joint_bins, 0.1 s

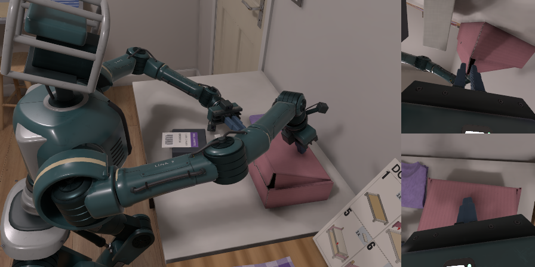R joints 102 5 -105 50 -84 65 28, 669 -23 107, 40 12 -91, 31 -95 1, 0. L joints 71 57 -91 93 8 40 -109, 520 121 95, 27 -96 -1, 96 27 -9, 12. Torso joints 251. Base. Camera 154 -796 830, 20 77 -61, 97 -22 3

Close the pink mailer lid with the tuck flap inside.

128 128 128 128 128 128 128 0 129 129 128 128 128 129 129 28 128 128 128 128
